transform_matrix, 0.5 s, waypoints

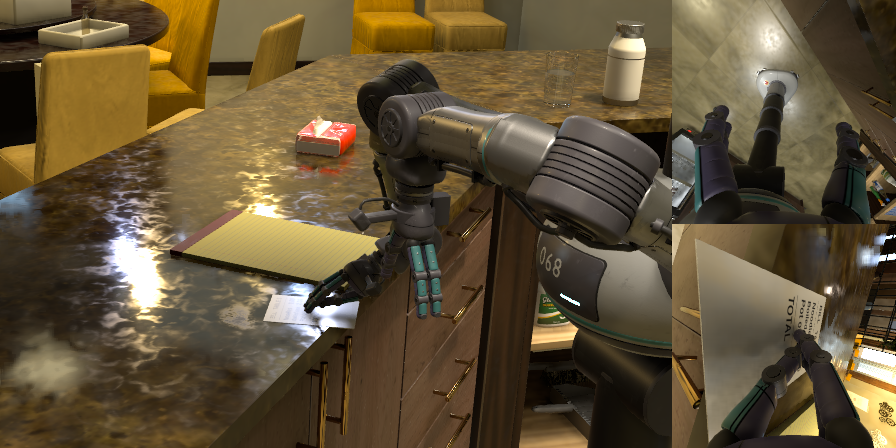R 197 -458 2, 77 -14 -62, 61 -11 78, 0, tips 0 15 94, 8 14 103, -8 12 102. L 272 -48 221, 0 0 -100, 0 -100 0, 83, tips 0 50 96, 8 -49 97, -8 -49 97. Camera 750 878 681, -37 -86 -35, -92 38 5
right matrix: 0.174 0.614 0.770 0.197 0.985 -0.108 -0.136 -0.458 0.000 0.782 -0.623 0.002; gripper: 0.000; thumb: 0.000 0.015 0.094; index: 0.008 0.014 0.103; middle: -0.008 0.012 0.102
left matrix: 1.000 0.002 0.000 0.272 0.002 -1.000 0.000 -0.048 0.000 0.000 -1.000 0.221; gripper: 0.083; thumb: 0.000 0.050 0.096; index: 0.008 -0.049 0.097; middle: -0.008 -0.049 0.097

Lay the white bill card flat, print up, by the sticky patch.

right matrix: 0.174 0.617 0.768 0.176 0.985 -0.109 -0.135 -0.456 0.001 0.779 -0.627 0.000; thumb: 0.000 0.021 0.090; index: 0.008 0.008 0.104; middle: -0.008 0.005 0.101
left matrix: 1.000 0.002 0.001 0.272 0.002 -1.000 0.000 -0.048 0.001 0.000 -1.000 0.221
